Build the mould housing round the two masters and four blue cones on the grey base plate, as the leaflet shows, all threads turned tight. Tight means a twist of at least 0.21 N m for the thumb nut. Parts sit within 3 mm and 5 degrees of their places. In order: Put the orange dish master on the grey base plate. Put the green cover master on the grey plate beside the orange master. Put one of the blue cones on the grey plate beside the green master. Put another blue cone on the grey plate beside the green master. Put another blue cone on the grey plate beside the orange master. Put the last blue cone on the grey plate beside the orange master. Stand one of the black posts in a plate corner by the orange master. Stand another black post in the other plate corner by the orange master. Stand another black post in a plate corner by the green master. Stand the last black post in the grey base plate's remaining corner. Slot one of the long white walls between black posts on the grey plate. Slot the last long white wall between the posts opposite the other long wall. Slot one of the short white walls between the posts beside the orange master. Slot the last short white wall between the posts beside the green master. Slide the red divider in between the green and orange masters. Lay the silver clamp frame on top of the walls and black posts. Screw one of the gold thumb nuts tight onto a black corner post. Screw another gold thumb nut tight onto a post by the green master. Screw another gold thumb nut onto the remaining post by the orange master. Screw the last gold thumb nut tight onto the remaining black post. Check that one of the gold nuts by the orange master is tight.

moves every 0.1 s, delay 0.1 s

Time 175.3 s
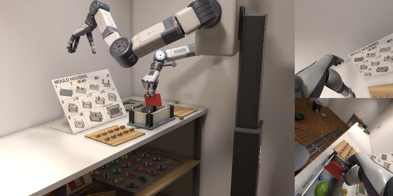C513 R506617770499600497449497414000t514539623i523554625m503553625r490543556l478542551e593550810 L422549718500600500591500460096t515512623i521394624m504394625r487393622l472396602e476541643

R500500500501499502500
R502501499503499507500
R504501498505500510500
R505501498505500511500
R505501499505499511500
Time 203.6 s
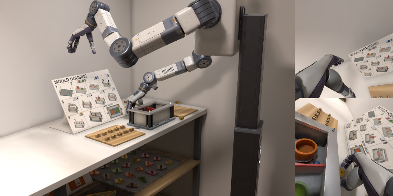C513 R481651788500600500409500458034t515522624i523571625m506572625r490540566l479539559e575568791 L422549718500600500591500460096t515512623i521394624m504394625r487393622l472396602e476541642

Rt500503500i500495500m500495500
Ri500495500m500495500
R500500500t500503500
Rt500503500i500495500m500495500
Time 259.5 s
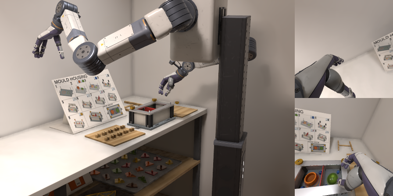C513 R525617785461589477447499585038t515520624i524573625m507574625r490541566l478539559e624539744 L393549676500600500592500460096t515512623i521394624m504394625r487393622l472396602e447542601

R516505515501494505500
R508504507500494505500e479462537
R506503505499494505500e487485517
R507503502498493503500e496499504
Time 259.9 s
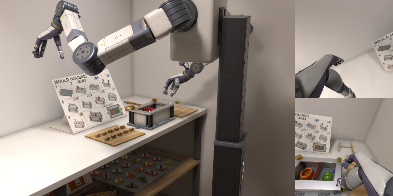C513 R530619790457586473438494579038t515520624i524573625m507574625r490541566l478539559e618521761 L393549677500600500592500460096t515512623i521394624m504394625r487393622l472396602e447541601

R510505503498493503500e499503500
R510506504499494503500e497503502
R508505506500494503500e495503503
R508505506500494503500e495504503
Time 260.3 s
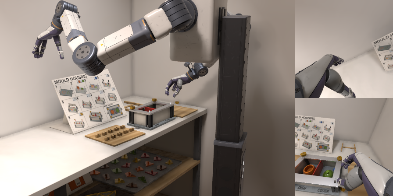C513 R534621791456584467432493573038t515520624i524573625m507574625r490541566l478539559e617522761 L393549676500600500592500460096t515512623i521394624m504394625r487393622l472396602e447541601

R510509507499494504500e494509502
R514520509499494504500
R516531510500495503500
R512538508
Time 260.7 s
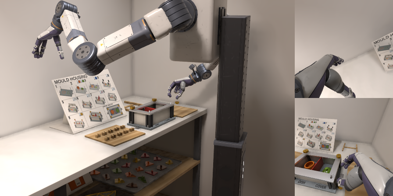C513 R539627794455581463426489566038t515520624i524573625m507574625r490541566l478539559e613529762 L393549676500600500592500460096t515512623i521394624m504394625r487393622l472396602e447542601

R507540505500499500500
R502533502
R500523500
R500512499
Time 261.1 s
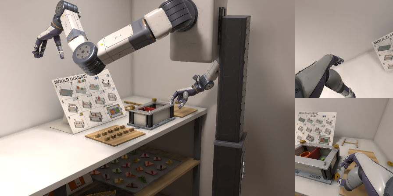C513 R541641796455581462425489565038t515520624i524573625m507574625r490541566l478539559e607543759 L393549676500600500592500460096t515512623i521394624m504394625r487393622l472396602e447542601

hold
hold
hold
hold
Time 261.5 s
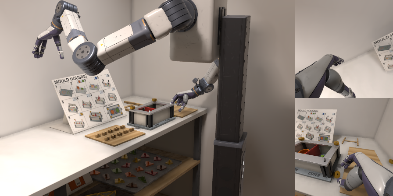C513 R541643796455581462425489565038t515520624i524573625m507574625r490541566l478539559e606543759 L393549676500600500592500460096t515512623i521394624m504394625r487393622l472396602e447542601

hold
hold
R500500501
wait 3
R494507495503500497500
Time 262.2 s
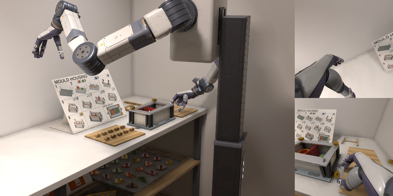C513 R541643796455581462425489565038t515520624i524573625m507574625r490541566l478539559e606544759 L393549676500600500592500460096t515512623i521394624m504394625r487393622l472396602e447542601

R489515490506501495500
R488518489505501496500
R491516492t500505500i500495500m500495500
R494511496
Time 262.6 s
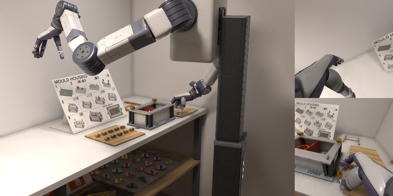C513 R538649793459585467425489565038t515520624i524573625m507574625r490541566l478539559e605548756 L393549676500600500592500460096t515512623i521394624m504394625r487393622l472396602e447542601

Ri500495500m500494500
R500501500t500503500i500495500m500494500
Rt500503500i500495500m500494500
R500500500i500495500m500494500
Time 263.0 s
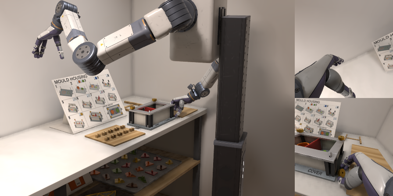C513 R537651792459585467425489565026t515525624i524567625m507566626r490541566l478539559e605549756 L393549676500600500592500460096t515512623i521394624m504394625r487393622l472396602e447542601

Rt500503500i500495500m500494500
Rt500499500i500495500m500499499
Ri500495500
Rt500503500i500499500m499497499
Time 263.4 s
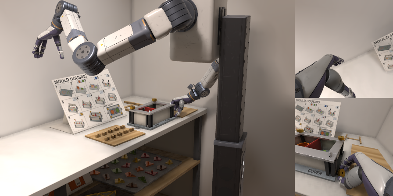C513 R537651792459585467425489565022t515525624i524561626m507563626r490541566l478539559e604549756 L393549676500600500592500460096t515512623i521394624m504394625r487393622l472396602e447542601

Rt500509499i499498499m499494499r500500498l501500499
Rt501510498r500500497l501500497
Rt500510498i499497499m500494498
Ri499496499r500500497
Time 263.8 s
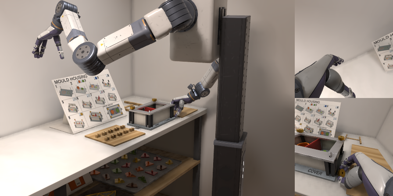C513 R537651792459585467425489565020t516526625i524562626m506562626r490541564l479539558e605549756 L393549676500600500592500460096t515512623i521394624m504394625r487393622l472396602e447542601

Rr500500497l501501497
R500493500
R500481500t500510497r500500497
R500467501m500494497r500500497l500500498
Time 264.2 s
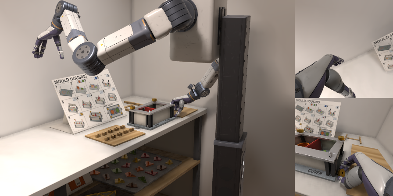C513 R537649793459585467425489565020t515526625i523561626m506562626r490541561l479540554e607546757 L393549676500600500592500460096t515512623i521394624m504394625r487393622l472396602e447542601

R500457500
R498453497500499500500t500511497i500495498m500493497r500501497l500500498
R495453493501498499500t500512497l500501499
R487462482505493498500t500513497m499492497l500501499
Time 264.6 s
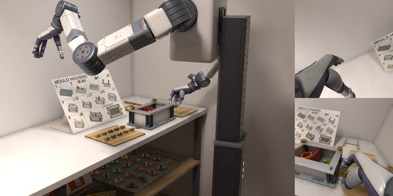C513 R536631792460586468424489565020t515526624i524561625m507562625r490541558l479540552e614528761 L393549676500600500592500460096t515512623i521394624m504394625r487393622l472396602e447542601

R478477468511486495500r499501499
R471488458516481493500l500501499
R468493454517479493500r499501499
R467496452517479493500
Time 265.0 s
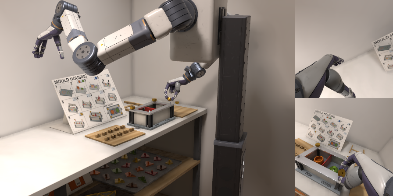C513 R527623779473593476412486545019t515527624i524560625m506562625r490542557l478541551e614522763 L393549676500600500592500460096t515512623i521394624m504394625r487393622l472396602e447542601

R466497451517479492500
R467497452517480493500
R469496455516480493500
R472497458515481493500e471513513
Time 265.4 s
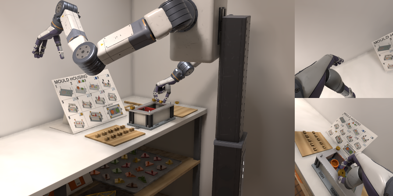C513 R514622759488599495402489514019t515527624i524560625m506562625r490542556l478541551e604524769 L393549676500600500592500460096t515512623i521394624m504394625r487393622l472396602e447541601

R471497457516481493500e477529502
R473500457514482494500e482541493
R481504468510487496500e485535492
R490508482506493497500e490524493
